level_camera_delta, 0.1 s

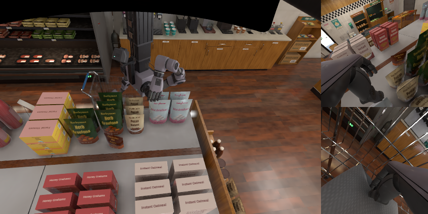R -525 1806 1721, 10 99 -3, -7 3 100, 2, tips 15 33 124, 21 49 125, 5 52 126, -11 47 122, -28 48 109. L -17 748 748, -23 97 9, 3 -8 100, 50, tips 15 -14 125, 23 -79 126, 5 -80 125, -14 -80 122, -35 -80 109. Base. Camera 2407, 5 75 66, 100 -7 0

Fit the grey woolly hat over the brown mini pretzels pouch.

R501502499500500500498t506541479i498477488m500486493r501499500l500500500 L500500500t500500500i500500500m500501501r500500500l500500500 B500500500
